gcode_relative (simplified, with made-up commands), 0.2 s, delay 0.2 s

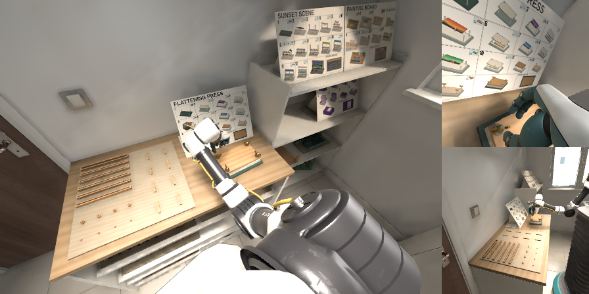R 488 -395 124, 0 0 -100, 46 -89 0, 29, tips 15 25 124, 24 69 125, 6 69 125, -10 40 66, -21 39 59. Base. Head -40 46. Camera 56 -55 707, 53 -44 -72, -64 -77 0

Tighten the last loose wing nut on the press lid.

G91 G1 X0.0 Y0.0 Z0.0 A0.0 B0.0 C0.0 S28.8
M100 (base) 0.3 -0.1 0.0
